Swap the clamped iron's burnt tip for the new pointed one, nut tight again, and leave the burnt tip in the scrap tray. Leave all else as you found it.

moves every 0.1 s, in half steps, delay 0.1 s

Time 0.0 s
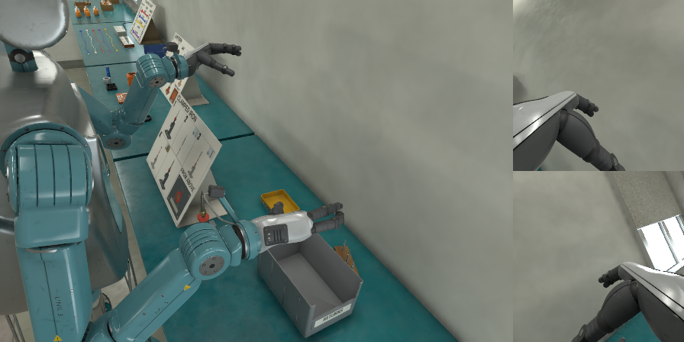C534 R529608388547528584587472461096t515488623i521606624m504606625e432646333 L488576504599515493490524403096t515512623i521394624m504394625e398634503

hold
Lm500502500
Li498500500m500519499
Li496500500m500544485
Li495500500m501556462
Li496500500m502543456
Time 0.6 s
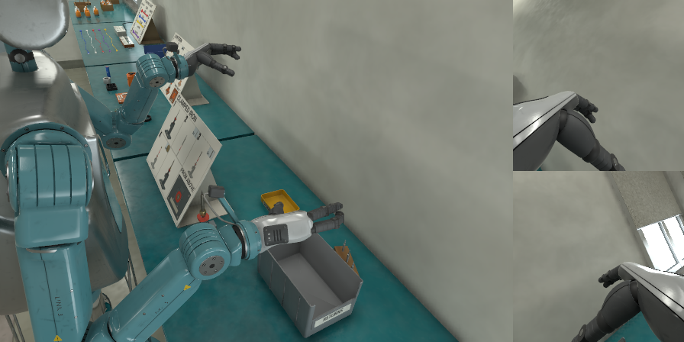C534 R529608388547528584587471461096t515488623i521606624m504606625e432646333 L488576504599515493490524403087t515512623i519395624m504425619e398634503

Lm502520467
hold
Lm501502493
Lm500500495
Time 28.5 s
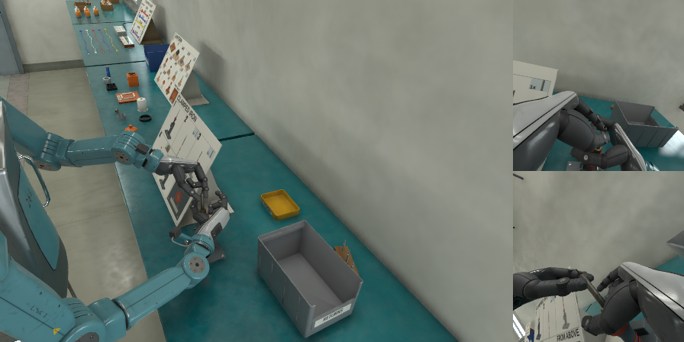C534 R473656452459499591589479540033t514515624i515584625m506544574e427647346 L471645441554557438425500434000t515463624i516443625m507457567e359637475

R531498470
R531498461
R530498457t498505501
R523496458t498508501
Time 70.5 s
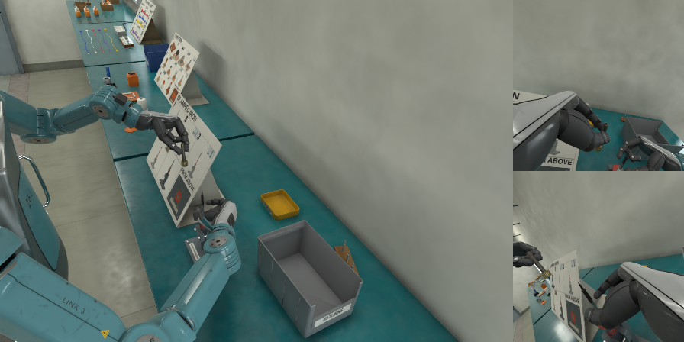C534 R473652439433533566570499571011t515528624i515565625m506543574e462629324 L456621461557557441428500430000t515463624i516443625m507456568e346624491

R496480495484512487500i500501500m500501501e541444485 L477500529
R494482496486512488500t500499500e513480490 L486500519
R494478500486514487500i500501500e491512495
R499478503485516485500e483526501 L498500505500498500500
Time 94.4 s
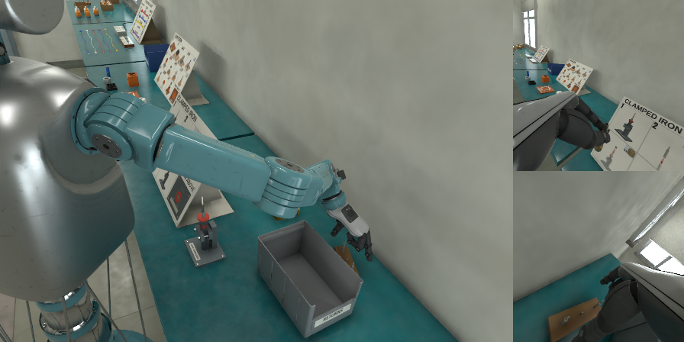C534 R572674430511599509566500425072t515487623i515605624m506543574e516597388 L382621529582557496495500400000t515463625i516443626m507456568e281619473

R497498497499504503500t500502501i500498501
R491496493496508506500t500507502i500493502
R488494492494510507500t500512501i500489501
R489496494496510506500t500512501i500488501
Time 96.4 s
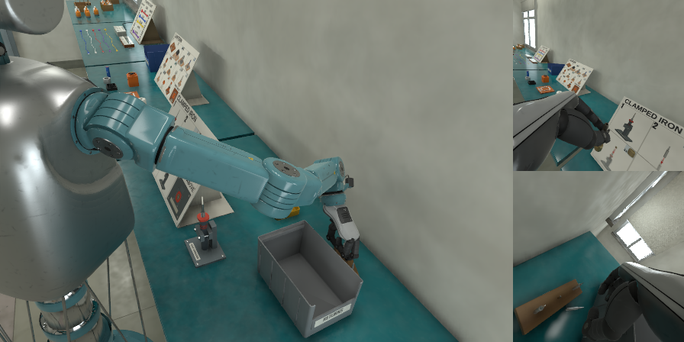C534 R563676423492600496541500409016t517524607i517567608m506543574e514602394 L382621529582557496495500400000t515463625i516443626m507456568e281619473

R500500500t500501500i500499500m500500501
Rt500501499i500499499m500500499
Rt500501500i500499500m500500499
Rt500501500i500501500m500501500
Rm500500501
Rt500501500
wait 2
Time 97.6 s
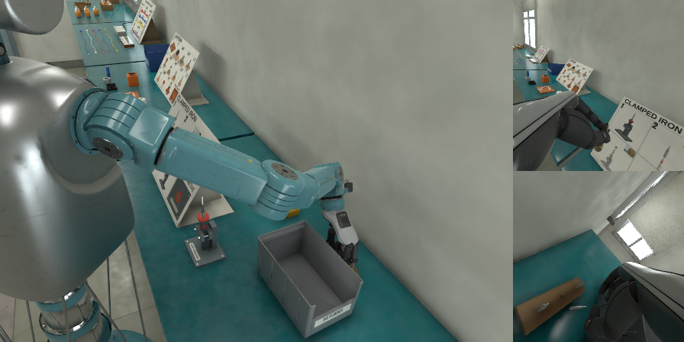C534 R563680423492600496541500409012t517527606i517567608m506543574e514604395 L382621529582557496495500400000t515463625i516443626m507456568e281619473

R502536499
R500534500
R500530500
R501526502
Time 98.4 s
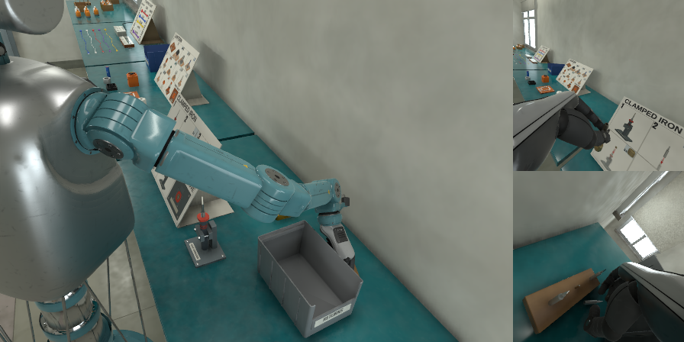C534 R563692423492600496541500409012t517527606i517567608m506543574e510612402 L382621529582557496495500400000t515463625i516443626m507456568e281619473

hold
R500502500
R500504500
R500506500
R500506500
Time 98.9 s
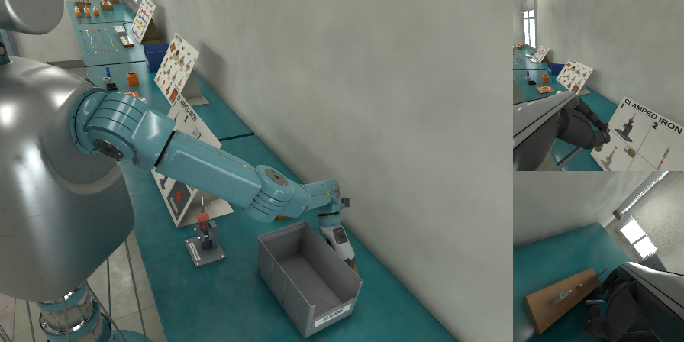C534 R563693423492600496541500409012t517527606i517567608m506543574e510612402 L382621529582557496495500400000t515463625i516443626m507456568e281619473

R500508500
R500508500
R500508500
R500506500
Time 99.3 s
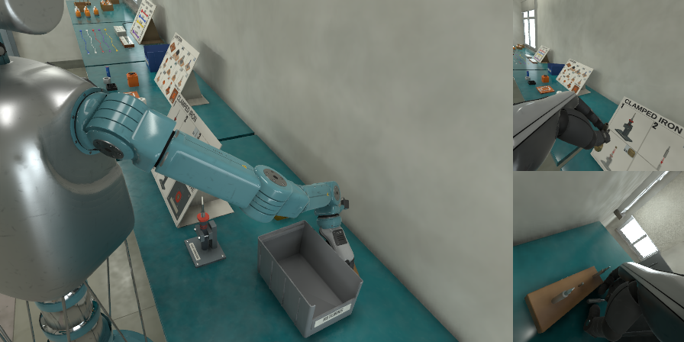C534 R563694423492600496541500409012t517527606i517567608m506543574e509613403 L382621529582557496495500400000t515463625i516443626m507456568e281619473

R502506499
R502508499
R500508500
R498508501
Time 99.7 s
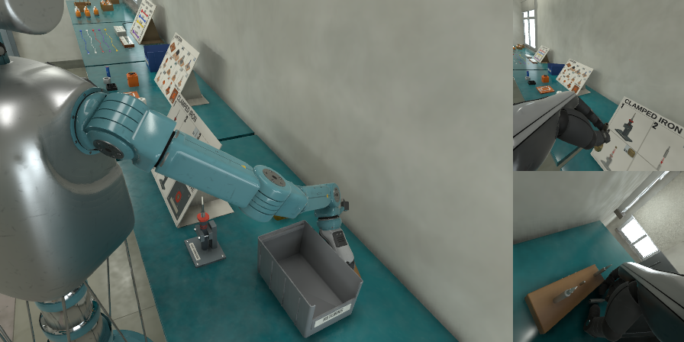C534 R563696423492600496541500409012t517527606i517567607m506543574e509614405 L382621529582557496495500400000t515463625i516443626m507456568e281619473

R500500500i500500501
hold
R500500500
hold
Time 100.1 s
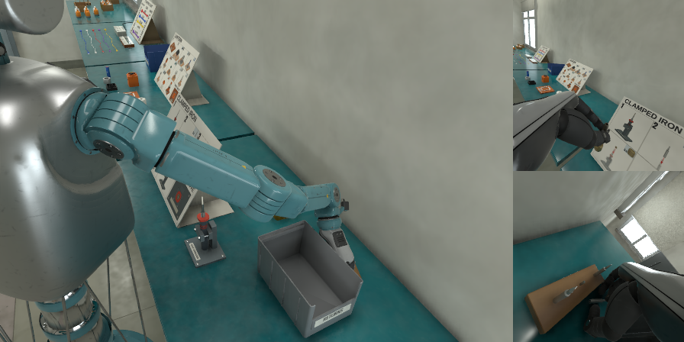C534 R563696423492600496541500409012t517527606i517567608m506543574e509614404 L382621529582557496495500400000t515463625i516443626m507456568e281619473

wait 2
Rt500505500i500495500
Rt501505500
hold
Ri501495500
Ri501495500
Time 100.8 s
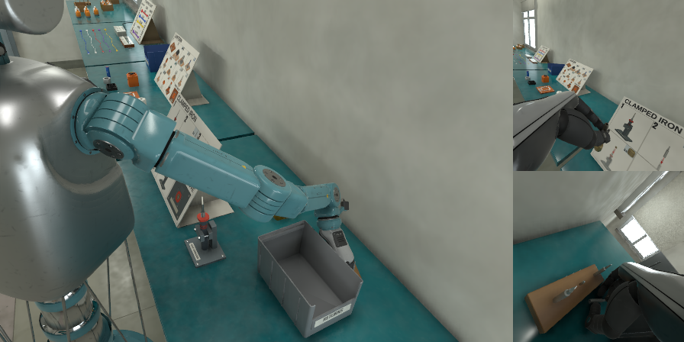C534 R563696423492600496541500409006t518532606i518563608m506543574e509614404 L382621529582557496495500400000t515463625i516443626m507456568e281619473

Rt500501500
Rt499502500i500495500
Rt500503500i500495500
Rt500504500
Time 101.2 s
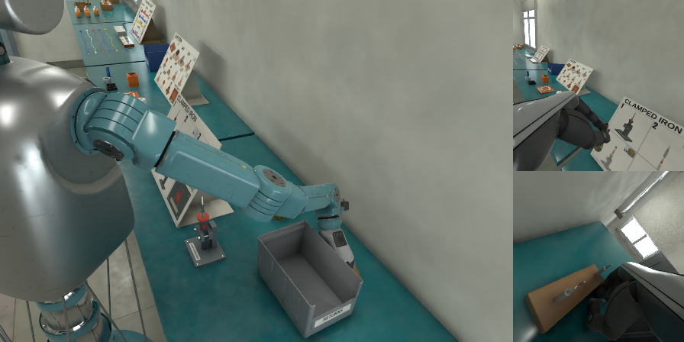C534 R563696423492600496541500409002t518533606i519557608m506543574e509614404 L382621529582557496495500400000t515463625i516443626m507456568e281619473

Ri500495500
Rt500501500
Rt500500499i500498499
R498502501t501502498i501497497m500500497
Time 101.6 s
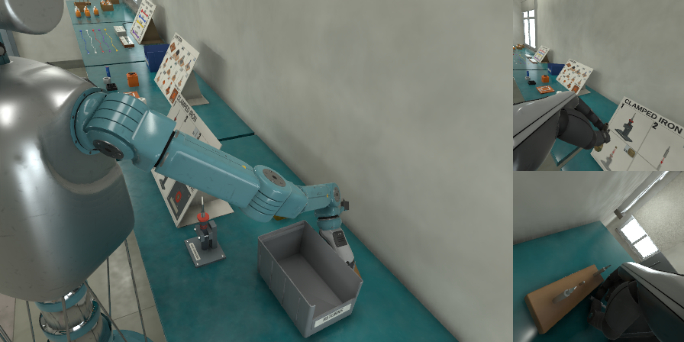C534 R563695423492600496541500409000t518536607i519554608m506543574e509614404 L382621529582557496495500400000t515463625i516443626m507456568e281619473

hold
R500500500t501504498i501496498m500500497
Rt500504499m500500497
Rm500500497
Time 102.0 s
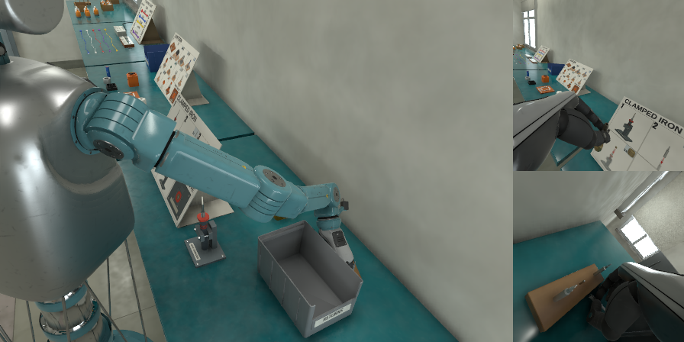C534 R563696423492600496541500409000t518536606i519553607m506543571e509614404 L382621529582557496495500400000t515463625i516443626m507456568e281619473

Rm500500497
R500502500m500500497
hold
Rm500500497
hold
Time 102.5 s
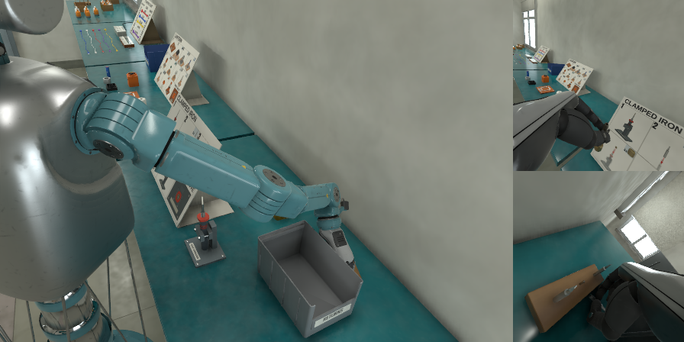C534 R563695423492600496541500409000t518536606i519553608m506543566e509614404 L382621529582557496495500400000t515463625i516443626m507456568e281619473

Rm500500497
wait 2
R500496500m500501499
R500492500
R500486500
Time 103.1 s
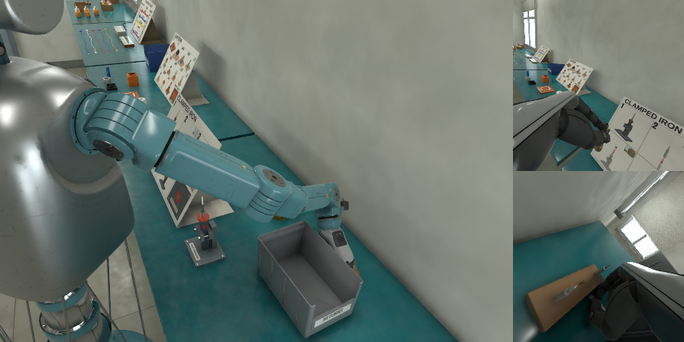C534 R563695423492600496541500409000t518536606i519553608m506544563e509613404 L382621529582557496495500400000t515463625i516443626m507456568e281619473

R500484500
R500482500
R500482500
R500480500
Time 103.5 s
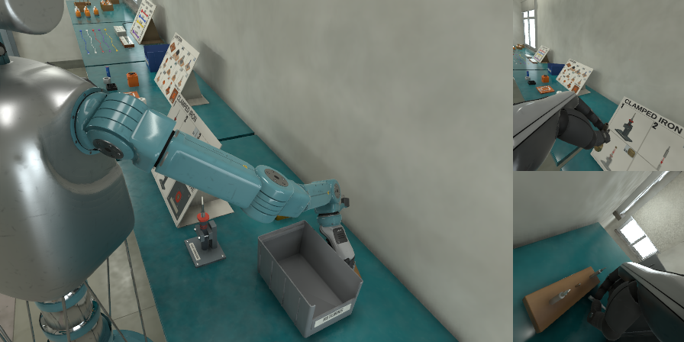C534 R563692423492600496541500409000t518536606i519553608m506544563e510612402 L382621529582557496495500400000t515463625i516443626m507456568e281619473

R500482500
R500486500
R502490499
R502494499
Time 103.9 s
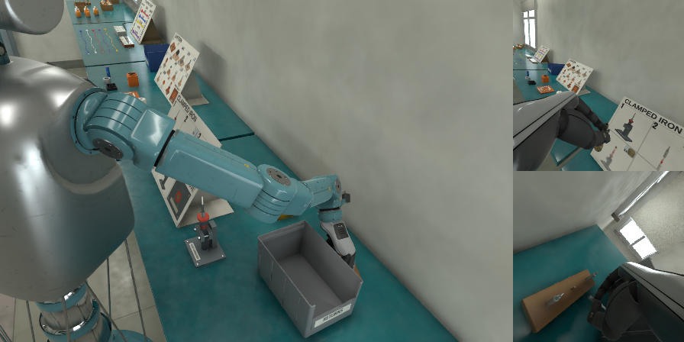C534 R563688423492600497541500409000t518536606i519553608m506544563e511610400 L382621529582557496495500400000t515463625i516443626m507456568e281619473

R500498500
hold
hold
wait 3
R500480500
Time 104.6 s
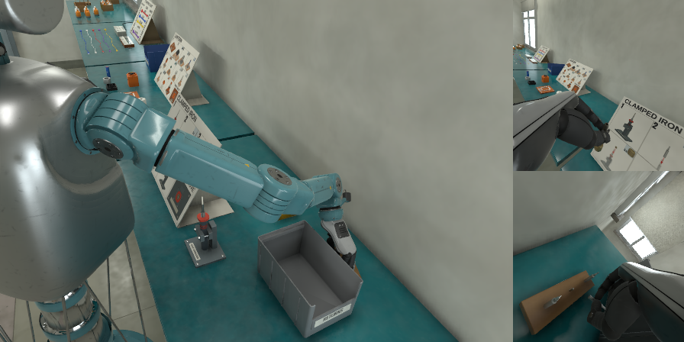C534 R563688423492600496541500409000t518536606i519553608m506544563e511609399 L382621529582557496495500400000t515463625i516443626m507456568e281619473

R500460500
R500448500
R502444499501500497500
R510434498506498489500
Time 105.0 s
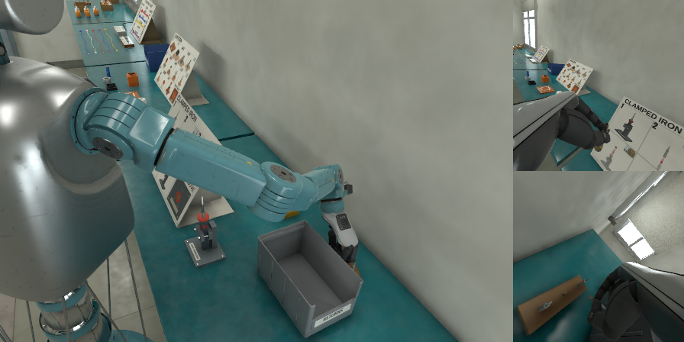C534 R563679423492600497541500409000t518536606i519553608m506544563e513606396 L382621529582557496495500400000t515463625i516443626m507456568e281619473

R517422499510496478500
R521416498514496472500
R523416499517494467500
R524416501517492467500
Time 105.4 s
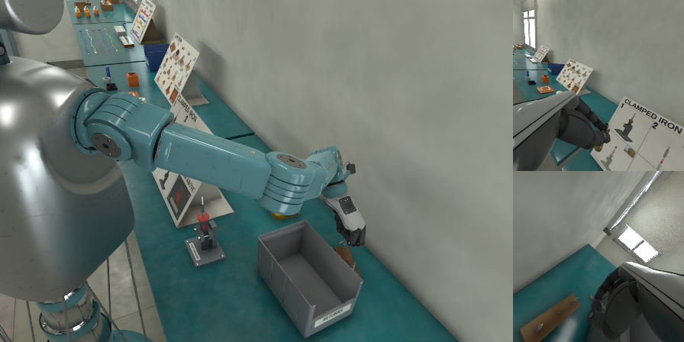C534 R568663423509599505544500410000t518536606i519553608m506544563e516593386 L382621529582557496495500400000t515463625i516443626m507456568e281619473

R524420501515492470500
R520436500513496475500t500505498m500501500
R513458499510498483500
R506478500
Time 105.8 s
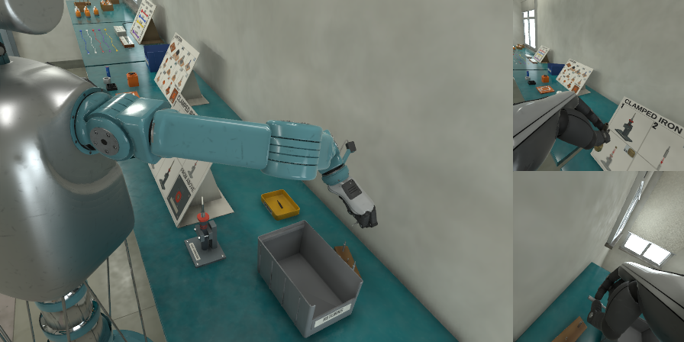C534 R573648424530594516548500412000t518536606i519553608m506545563e518573381 L382621529582557496495500400000t515463625i516443626m507456568e281619473

Lt501493497i500505498
hold
hold
hold
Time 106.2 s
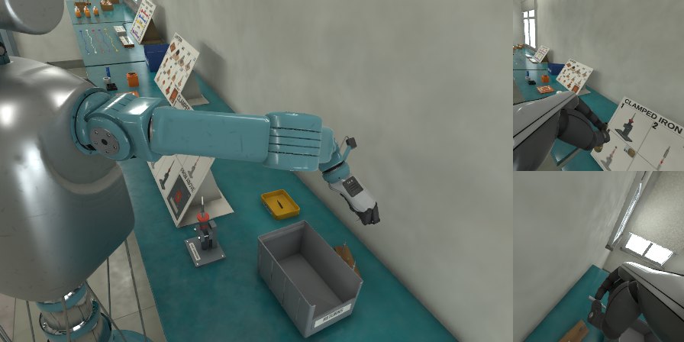C534 R573646424531593517548500412000t517536607i519553608m506545563e517569380 L382621529582557496495500400000t516462624i516443626m507456568e281619473

hold
B499500498
B497500490
B493499478
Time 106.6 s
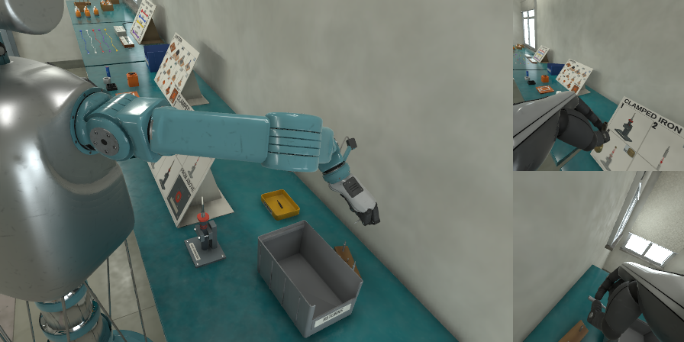C534 R573646423531593517548500412000t517536607i519553608m506545563e517569380 L383621529582557495494500400000t516462624i516442626m507456568e281619474

B489498466
B485498456
B482499446
Lt501495499i501506498 B479499438
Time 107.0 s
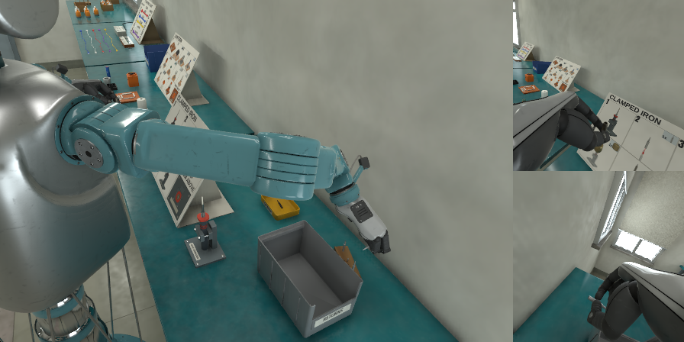C534 R573646396533593513537500407000t517536607i519553608m506545563e513569363 L396621523581557486483500401000t516462624i516442626m507456568e287619479

B477498431
B476498426
B475498424
B475499424
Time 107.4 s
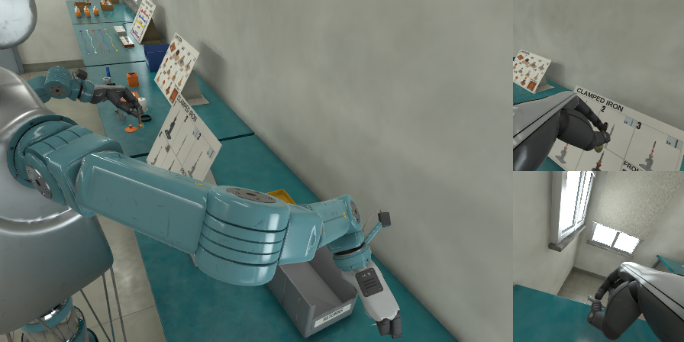C534 R564646346535593506517500401000t517536607i519553608m506545563e499569328 L418621507576557469462500407000t516463625i516443626m507456568e301619487

Rt501505497 B475499425
B476498428
B478498433
B481498440
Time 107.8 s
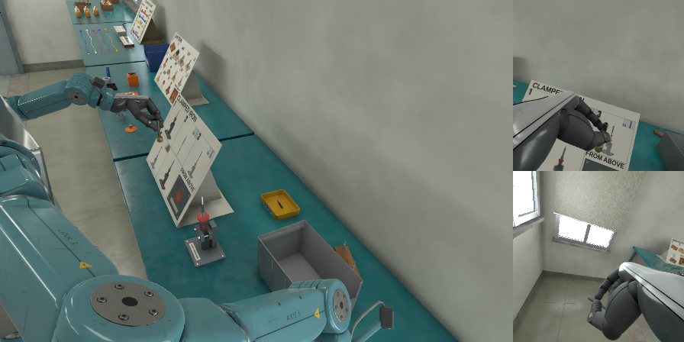C534 R542646297536593498495500400000t518536607i519553608m506545563e475569293 L436621487567557453443500418000t516463625i516443626m507456568e319619493

B483499449
B486499459
B490499470
B495499481
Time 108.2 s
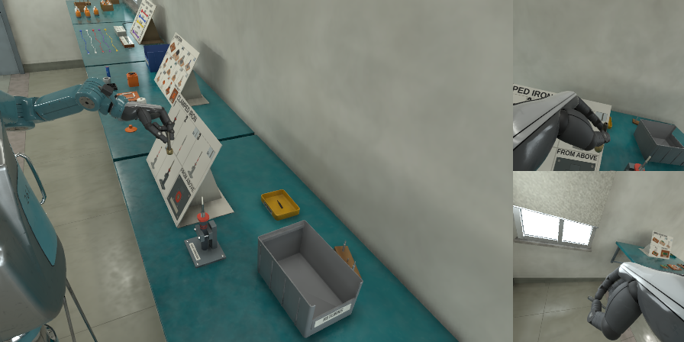C534 R523646268535593493480500402000t518536606i519553608m506545563e454569273 L445621472560557444431500427000t516463625i516443626m507456568e331619495

hold
hold
Lt500494498
hold
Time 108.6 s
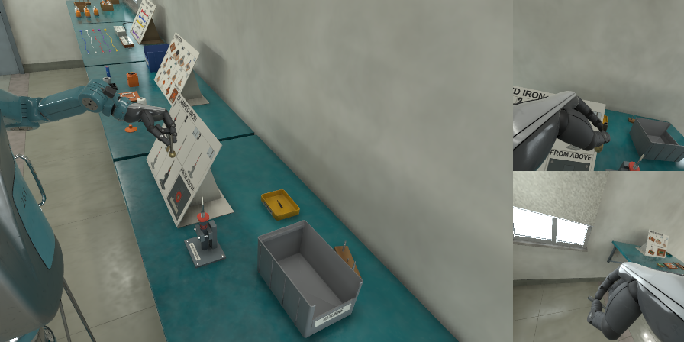C534 R520646265535593492478500402000t518536606i519553608m506545563e449569269 L447621470558557442430500429000t516463625i516443626m507456568e334619495

hold
hold
hold
R512512519502486499500
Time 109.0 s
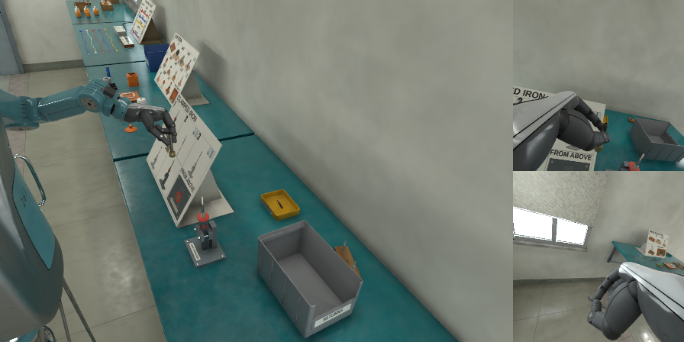C534 R520646264535593492478500402000t518536606i519553608m506545563e449569269 L447621470558557443430500429000t516463625i516443626m507456568e334619495

R524524537504472498500
R533528553505462496500
R536528565506458493500
R537528578505452491500
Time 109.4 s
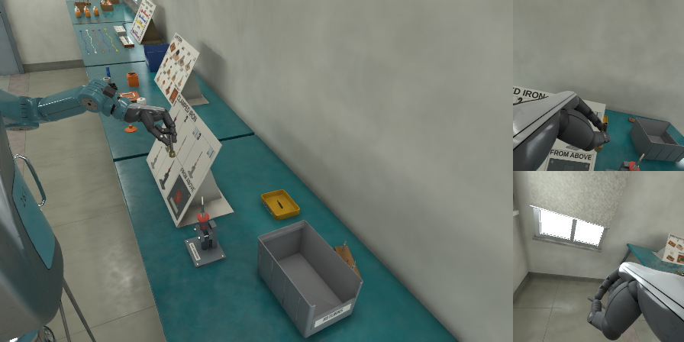C534 R525651273537593502499503400000t518536606i519553608m506545563e450573269 L447621470558557443430500429000t515463625i516443626m507456568e334619495

R537528589504446490500
R536524602505442487500
R533520614505438487500
R527514625504434483500
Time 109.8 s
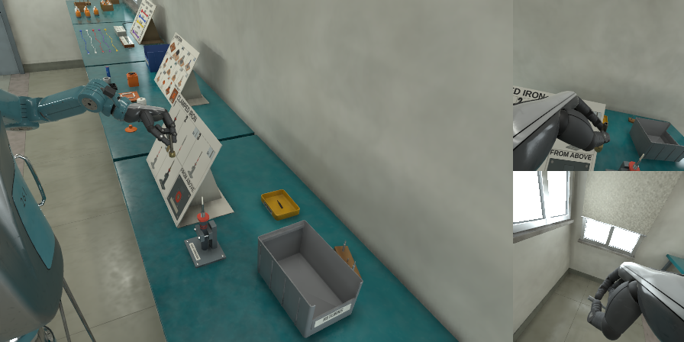C534 R533656294539590520538505407000t518536606i519553608m506545563e450581270 L447621470558557443430500429000t515463625i516443626m507456568e334619495

R518510636502430480500
R507502645501428476500
R498494650501426471500
R485484656499426468500
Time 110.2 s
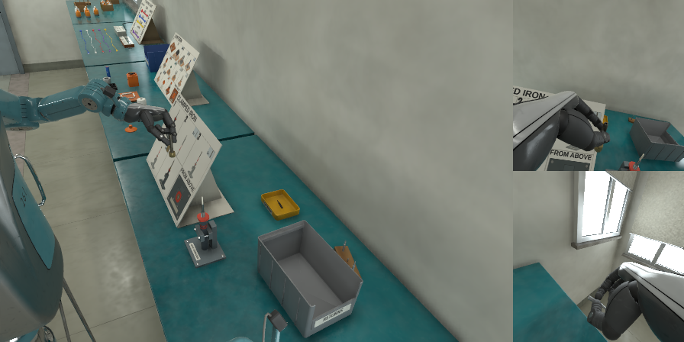C534 R536657323536584540578496438000t518536606i519553608m506545563e450591272 L447621470558557443430500429000t515463625i516443626m507456568e334619495

R473476657498426464500
R461468655496428458500
R450464654495430452500e499550524
R438458647494432448500e496554528
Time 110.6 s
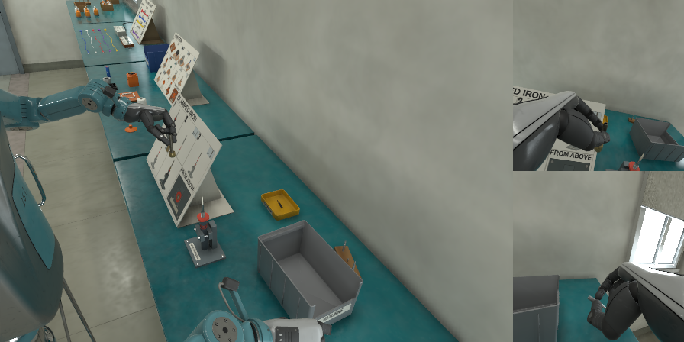C534 R530651357533576556594470485000t518536606i519553608m506545563e450601275 L447621470558557443430500429000t515463625i516443626m507456568e334619495

R429454641492434445500e493556529
R420452629492438440500e489560531
R414452621492442438500t502505497i500496499
R409456610490446435500
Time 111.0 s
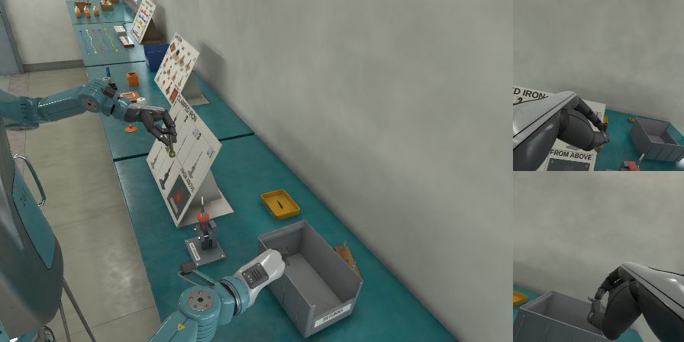C534 R514641386534566567571435528000t518536606i519553608m506545563e449613282 L447621470558557442430500429000t515463625i516443626m507456568e334619495

R409458599490452430500
R409464588490456430500
R411468578490462430500
R415474571488468431500e453568559
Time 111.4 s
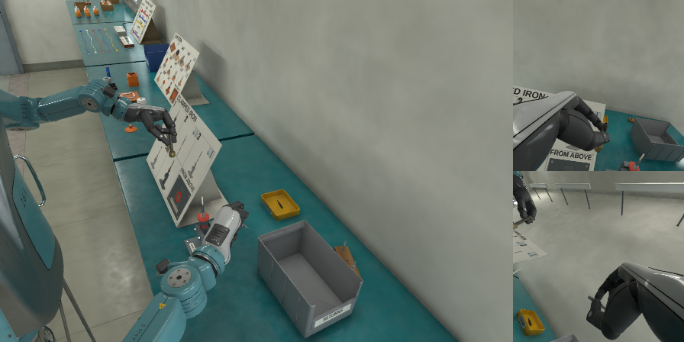C534 R496632406540553575519416550000t519537606i519553609m506545563e445626291 L447621470558557443430500429000t515463625i516443626m507456568e334619495

R420480562488472431500e455558558
R429488554487476432500e469542550
R436492549487478434500
R444496543487482438500
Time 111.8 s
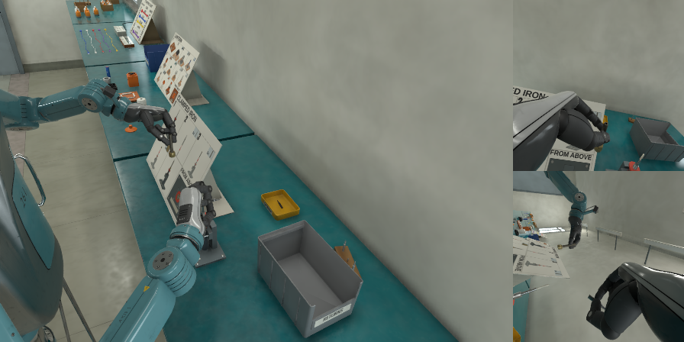C534 R480628419549538579467424557000t519537606i519553609m506545563e437638302 L447621470558557443430500429000t515463625i516443626m507456568e334619495

R451500538486486441500
R457504533486488445500
R466508527485490448500
R470512526485492454500 Lt499494498i501506498
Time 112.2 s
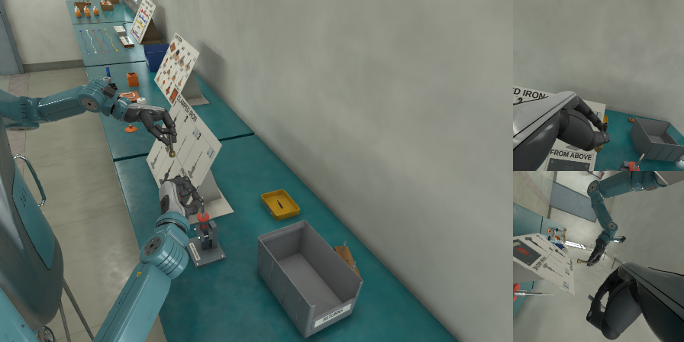C534 R470628427554524581434452558000t519537606i519553609m506545563e438639307 L447621470558557443430500429000t515463625i516443626m507456568e334619495

R474514526487494458500t500504498i501495496
R486516530486496461500
R499520535484498461500
R513526536486498471500
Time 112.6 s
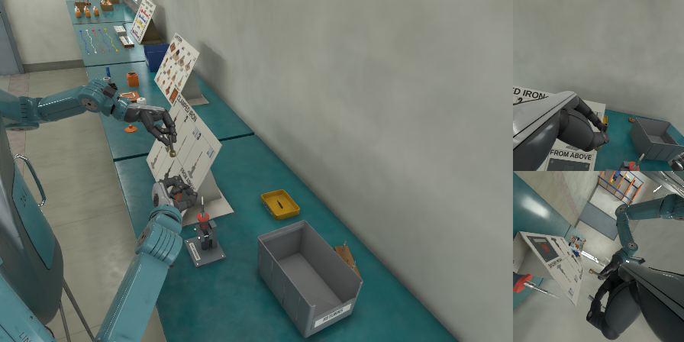C534 R466631432557514581421481559000t519536606i519553608m506545563e441639311 L447621470558557443430500429000t514463624i516443625m507456568e334619495

R520528533490498480500
R521524528
R516518523
R511512517500500500500
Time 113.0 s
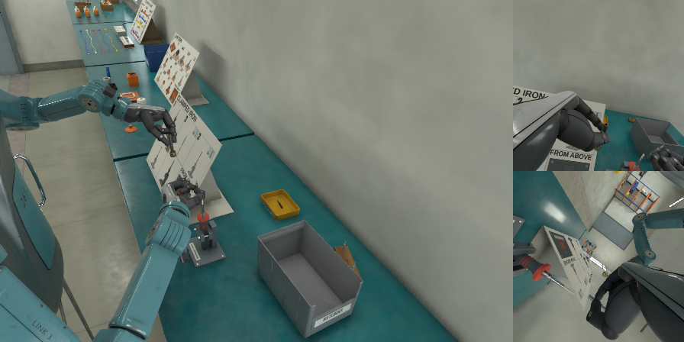C534 R470636439558512580419495559000t519536606i519553608m506545563e445639318 L447621470558557443430500429000t514463624i516443625m507456568e334619495

R508506510
Lt502494499
Rt499504499
hold
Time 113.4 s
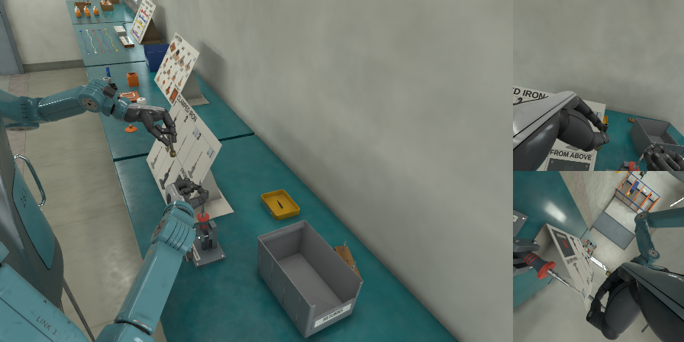C534 R471637441558512580419495559000t519536606i519553608m506545563e446638320 L447621470558557442430500429000t514463625i516443625m507456568e334619495

hold
hold
hold
hold
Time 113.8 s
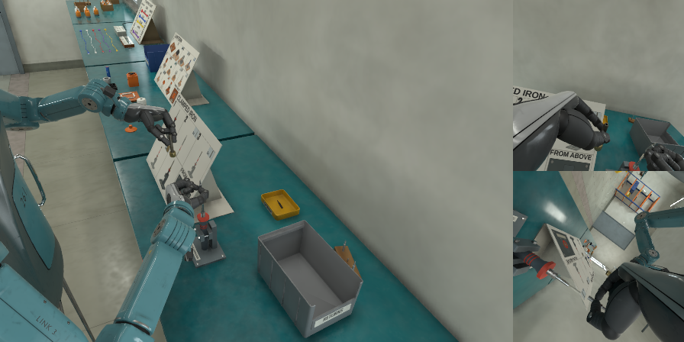C534 R471637441558512580419495559000t518536607i519552607m506545563e446638320 L447621470558557442430500429000t515463625i516443625m507456568e334619495

R501506502491500499500
R502512504481500501500
R503512503477500501500
R505512502478500500500
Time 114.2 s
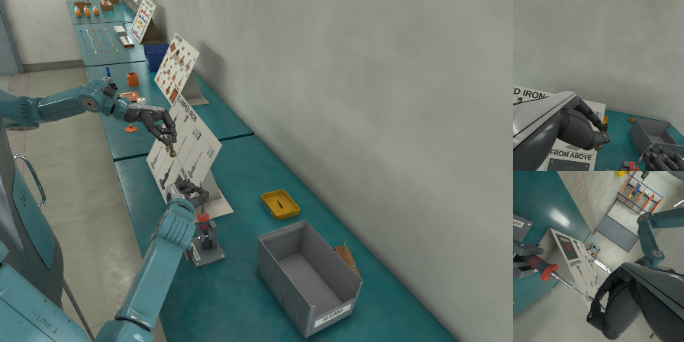C534 R471639441558519579419500559000t518536607i519552607m506545563e446639321 L447621470558557443430500429000t515463625i516443625m507456568e334619495

R503508501487500501500
R502504499
Rt500506497i501497499
hold
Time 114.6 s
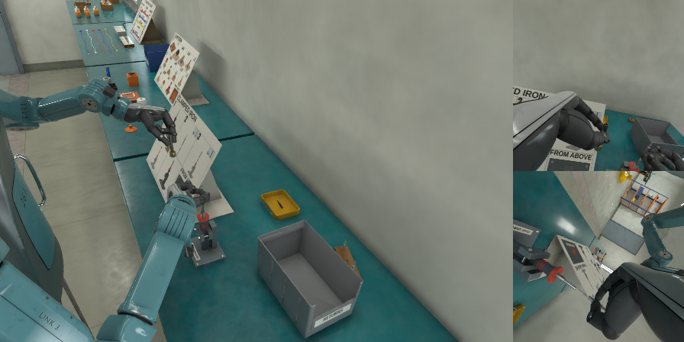C534 R472641442558525578419504559000t518536607i519552607m506545563e446639324 L447621470558557443430500429000t515463625i516443625m507456568e334619495

hold
hold
hold
R500500500499500498500
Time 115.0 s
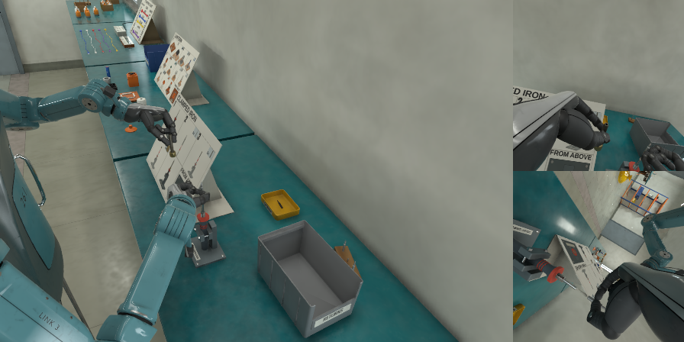C534 R472641441558525578419504559000t518536607i520552608m506545563e446639324 L447621470558557442430500429000t515463625i516443625m507456568e334619495

R500502500498500496500
R498502501498500496500
R498504501
R500506500
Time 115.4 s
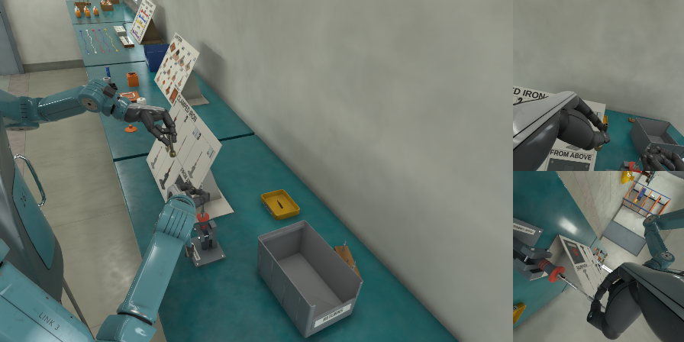C534 R472641442558525577419506559000t518536607i520552608m506545563e446639324 L447621470558557442430500429000t515463625i516443625m507456568e334619495

R500506500
R500508500
R500508500
R500510500
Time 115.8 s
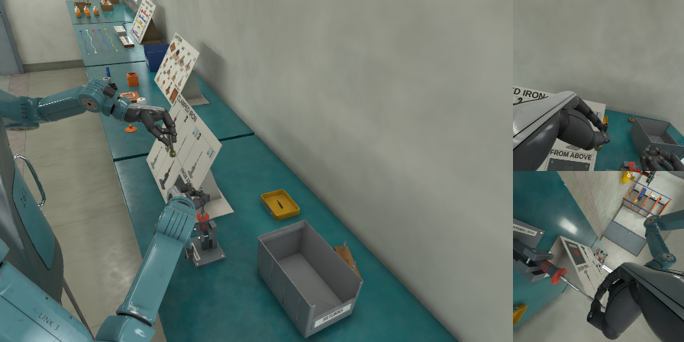C534 R472643442558525577419506559000t518536607i520552608m506545563e446639324 L447621470558557443430500429000t515463625i516443625m507456568e334619495

R500510500
R500512500
R500512500
R500512500
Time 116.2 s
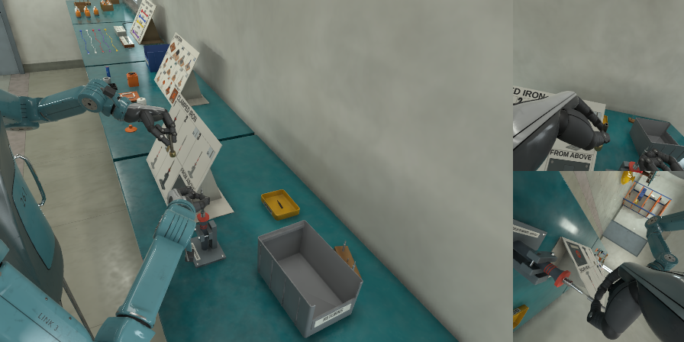C534 R472645442558525577419506559000t518536607i520552608m506545563e445639323 L447621470558557443430500429000t515463625i516443625m507456568e334619495

R500510500
R500510500
R500508500
R500506500
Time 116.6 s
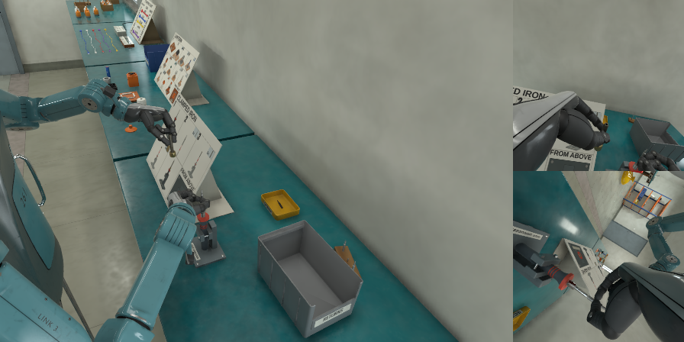C534 R472647442558525577419506559000t518536607i520552608m506545563e445639323 L447621470558557443430500429000t515463625i516443625m507456568e334619495

R500504500
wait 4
Rt501503498i500498499
Rt501500500i500499500
Rt500499500i500501500
